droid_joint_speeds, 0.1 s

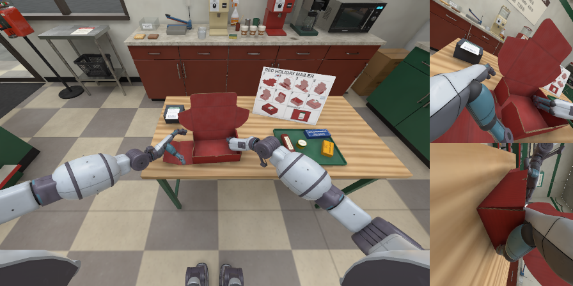R joints 30 39 -39 104 47 -33 -74, 688 -121 29, 79 -2 -62, 0 100 -3, 3, tips 20 44 152, 30 68 152, 7 68 154. L joints 46 60 -71 103 74 2 56, 619 151 64, 8 -89 -46, -100 -9 1, 119, tips 22 44 130, 30 -160 130, 6 -160 131. Torso joints 544. Base. Head 0 52. Camera 134 1 716, 62 0 -79, 0 -100 0

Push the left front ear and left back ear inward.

[0.01, 0.00, 0.01, 0.02, -0.02, -0.01, 0.01, 1.00, 0.000, 0.000, 0.000, 0.000, 0.000, 0.000, 0.000, 0.000, 0.000, 0.94, 0.03, -1.24, -0.10, 0.13, 0.64, 0.32, 0.00, 0.000, 0.000, 0.000, 0.000, 0.000, 0.000, 0.000, 0.000, 0.000, -0.007, 0.000, 0.000, 0.00, 0.00, 0.00]
